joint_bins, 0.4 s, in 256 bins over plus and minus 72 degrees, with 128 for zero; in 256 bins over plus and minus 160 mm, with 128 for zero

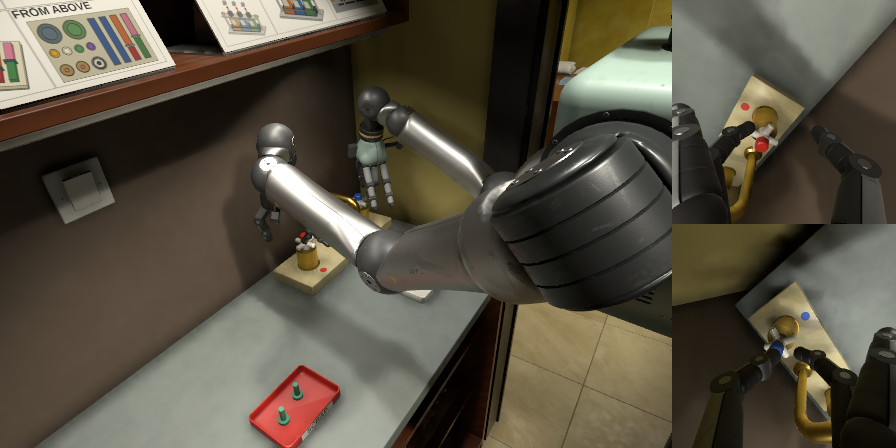R joints 40 -2 2 81 -17 -109 -140, 692 -219 155, 21 -4 -98, -88 43 -21, 14, tips 0 -13 144, 23 99 132, 0 19 146, -23 98 133. L joints 47 -16 8 67 -49 -112 -94, 686 74 150, 13 -3 -99, 81 59 9, 65, tips 0 41 146, 23 -99 132, 0 -41 147, -23 -102 129. Torso joints 809. Base. Camera 12 564 664, 62 -60 -51, -73 -68 -9

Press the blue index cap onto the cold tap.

100 130 122 173 123 130 133 108 128 116 128 128 129 127 128 139 128 128 130 126 105 131 141 175 126 137 103 140 128 128 128 128 128 129 128 128 128 128 128 128 129 128 128 128
